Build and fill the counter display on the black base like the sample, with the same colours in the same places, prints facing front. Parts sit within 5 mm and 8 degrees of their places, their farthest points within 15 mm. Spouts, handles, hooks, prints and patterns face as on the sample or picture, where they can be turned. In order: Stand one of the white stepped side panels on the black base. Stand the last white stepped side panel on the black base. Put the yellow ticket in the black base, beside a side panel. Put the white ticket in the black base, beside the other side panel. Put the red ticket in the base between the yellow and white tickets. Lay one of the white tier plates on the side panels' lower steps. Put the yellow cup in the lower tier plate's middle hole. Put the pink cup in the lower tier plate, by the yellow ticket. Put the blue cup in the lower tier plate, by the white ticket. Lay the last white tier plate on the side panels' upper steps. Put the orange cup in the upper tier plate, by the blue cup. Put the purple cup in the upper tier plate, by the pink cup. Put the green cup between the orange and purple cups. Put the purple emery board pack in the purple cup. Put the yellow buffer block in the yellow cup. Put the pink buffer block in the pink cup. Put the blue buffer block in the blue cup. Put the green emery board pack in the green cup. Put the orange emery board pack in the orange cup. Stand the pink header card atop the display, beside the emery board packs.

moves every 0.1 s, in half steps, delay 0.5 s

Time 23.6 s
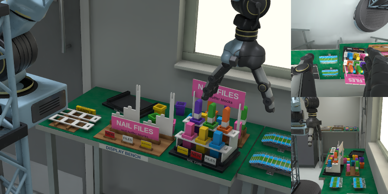C524 R569629548499600500416499554152t500408676i530590678m500590678r470590678e473497532

hold
R500496500
R500486500e500486500
R500474500e500472500
R500462500e500462500
R498454501e498458501
R500446500e494454501
R500452500e498456501
R500458500e500458500
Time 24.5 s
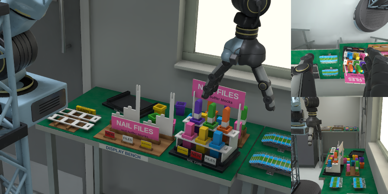C524 R569626548499600500416499554152t500408676i530590678m500590678r470590678e473494532

R500462500e502460499
R500460500e500460500
R500458500e500460500
R500460500e500460500
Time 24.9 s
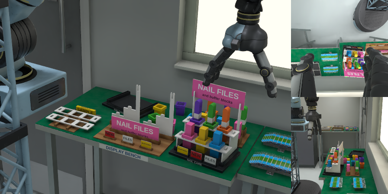C524 R569615548499600500416499554152t500408676i530590678m500590678r470590678e472484532

R500462500e502460499
R500460500e500458500
R500458500e500458500
R498458501e500458500
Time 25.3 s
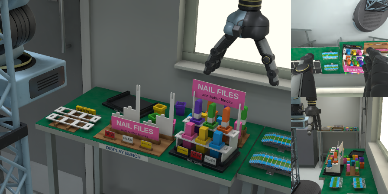C524 R569607548499600500416499554152t500408676i530590678m500590678r470590678e473476532

R498458501e500458500
R500462500e502460499
R500472500e506464499
R500484500e506476499
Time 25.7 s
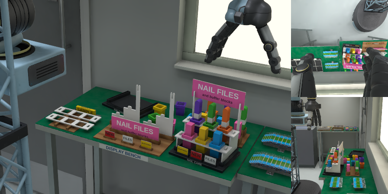C524 R569598548499600500416499554152t500408676i530590678m500590678r470590678e473467532

hold
hold
hold
hold
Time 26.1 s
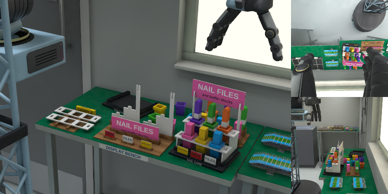C524 R569590548499600500416499554152t500408676i530590678m500590678r470590678e473458532

hold
R498490501t500503500i500497500m500497500r500497500
R494482507t500506500i500494500m500494500r500494500
R481480522t500509500i500491500m500491500r500491500
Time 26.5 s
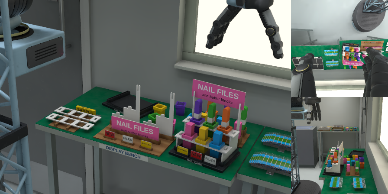C524 R569589548499600500416499554152t500408676i530590678m500590678r470590678e474457532

R467484539t500510500i500490500m500490500r500490500
R456496553t500510499i500490499m500490499r500490499
R449508563t500508499i500489499m500489499r500489499
R448518563500502500500t500507500i500490500m500490500r500490500
R449522563502506499500t500506500i500490500m500490500r500490500
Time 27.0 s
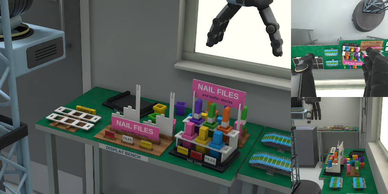C524 R568587549499600500416499554150t500412676i530585679m500585679r470585679e471455533

R449524563504510500500t500507500i500489500m500489500r500489500
R449526563506514499500t500508500i500488500m500488500r500488500
R450528560505518498500t500508499i500488500m500488500r500488500
R450528560507520497500t500509499i500488500m500488500r500488500
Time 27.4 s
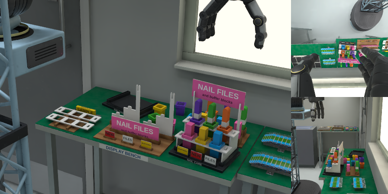C524 R559587561500600500416500554125t500423676i530572678m500572678r470572678e466451539

R451528562509524496500t500509500i500488500m500488500r500488500
R453530561509524496500t500510500i500488500m500488500r500488500
R456534562506524495500t500510500i500488500m500488500r500488500
R457534561506524495500t500511500i500488500m500488500r500488500
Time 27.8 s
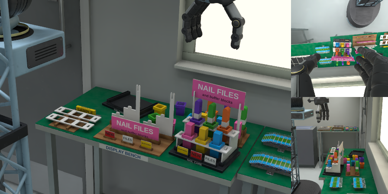C524 R548593575501600503421499561105t500431676i530559678m500559678r470559678e463449544

R458534563508526494500t500510500i500488500m500488500r500488500
R460536562508526494500t500511500i500488500m500488500r500488500
R463536559506522495500t500511500i500488500m500488500r500488500
R465534553504520494500t500512500i500489500m500489500r500489500e501504541
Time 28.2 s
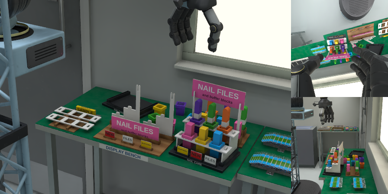C524 R537600588505600507433498574081t500441676i530545678m500545678r470545678e460447551

R464528547504520494500t500512500i500489500m500489500r500489500
R465524540505518496500t500512500i500495500m500495500r500495500
R466522535505516496500t500512500i500495500m500495500r500495500
R468522532503514497500t500512500i500498500m500498500r500498500
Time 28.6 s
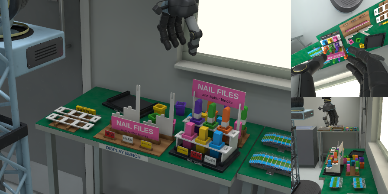C524 R529608602511599510449497586055t500452676i530531678m500531678r470531678e460447559

R469518527503512497500t500512500
R470516527502512495500t500505498i500496499m500496499r500496499
R470516525502512495500t500501500i500499500m500499500r500499500
R470516525501512497500t500502500
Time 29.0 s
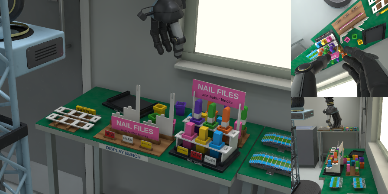C524 R521614612517598511463496593030t500467676i530520678m500520678r470520678e459448569

R471514522501512497500t500504500i500499500m500499500r500499500
R472514521501512497500t500512496i500495498m500495498r500495498
R471514522500512496500t500501500i500501500m500501500r500501500
R471514522502512495500t500500501
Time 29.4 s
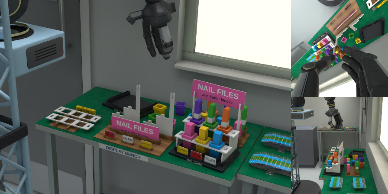C524 R515618617521597511471496595018t500476675i530517678m500517678r470517678e455448580

R468514521502512495500
R469514519501510497500
R470516520501510497500
R470518520500512496500
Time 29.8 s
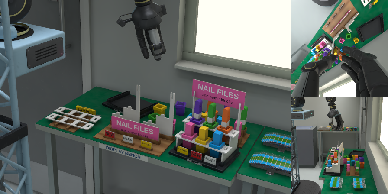C524 R509621622524597510479495598010t500482674i530515677m500515677r470515677e449449592

R468522521500514496500
R466528522500516496500
R467534524501516493500
R464544523501518493500e453544585
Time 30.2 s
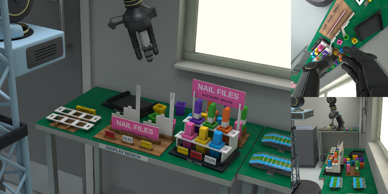C524 R503624627528596509488495599015t500479676i530518678m500518678r470518678e442451603

R462558524501522493500e453558596
R466572522500524491500e451574606
R472578520500524491500e449586605
R476580515500526491500e452592598
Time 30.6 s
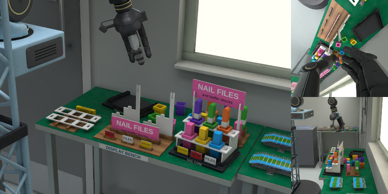C524 R496629631532595506498494600015t500479676i530518678m500518678r470518678e432457619

R482582513499526492500e455596591
R486580508499524492500e459596580
R490576507499522492500e463594569
R494566505499518494500e468582554
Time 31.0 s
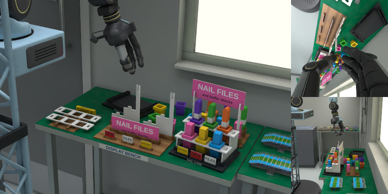C524 R489643636538592500515493599015t500479676i530518678m500518678r470518678e422472640

R496554502500514496500e474568540
R498538501500510496500e484548527
R498526501499508498500e490532518
R500516500499504498500
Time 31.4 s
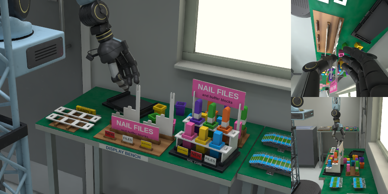C524 R486660638543590492533493594015t500479676i530518678m500518678r470518678e413493658

hold
hold
hold
hold
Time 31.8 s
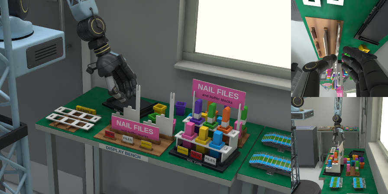C524 R485671639546588487542492590015t500479676i530518678m500518678r470518678e409505665

R498512496
R498524495
R498536496501500502500
R499540498
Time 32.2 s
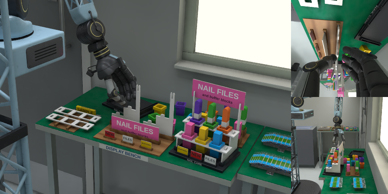C524 R485672639546588486543492590015t500479676i530518678m500518678r470518678e408506665

R501544497
R500542500500500500500t500502500i500499500m500499500r500499500
R500534500t500505500i500496500m500496500r500496500
R499524498t500505500
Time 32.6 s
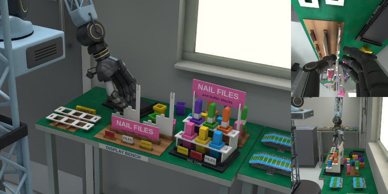C524 R485675638546588486543492590015t500479676i530518678m500518678r470518678e410510667

R499512498t500505500i500495500m500495500r500495500
Rt500505500i500495500m500495500r500495500
Rt500505500i500495500m500495500r500495500
R500500500t500505500i500495500m500495500r500495500
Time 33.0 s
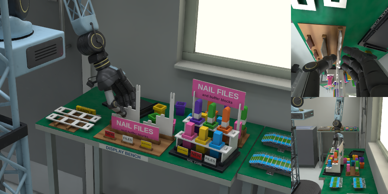C524 R485685638546588486543492590014t500480676i530517678m500517678r470517678e413518670

Rt500501500i500499500m500499500r500499500
Rt500511495i500495498m500495498r500495498
Rt500521489i500490495m500490495r500490495
Rt500528484i500485493m500486493r500486493
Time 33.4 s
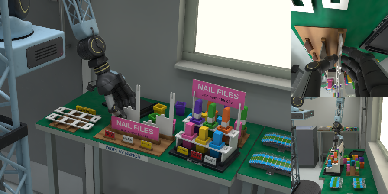C524 R485687638546588486543492590002t500486676i530512678m500512678r470511678e414519671

R500498500
R500484500m500486494r500486494
R500470500
R500456504500492500500
R498446510500482500500
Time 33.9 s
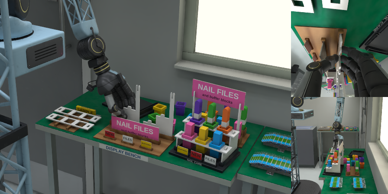C524 R485687638545588486543492590000t500488676i530510678m500510678r470510678e414520671

R497442528500472500500
R495446542500468500500
R493454556499466498500
R491460563499464498500
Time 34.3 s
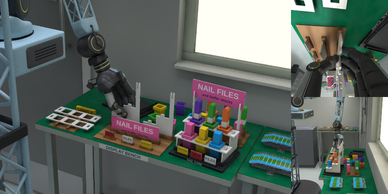C524 R485683638546588487542492590000t500488675i530510678m500510678r470510678e413514669

R489466569500462500500
R489470569500464500500
R488476569500464500500
R484480571500464500500
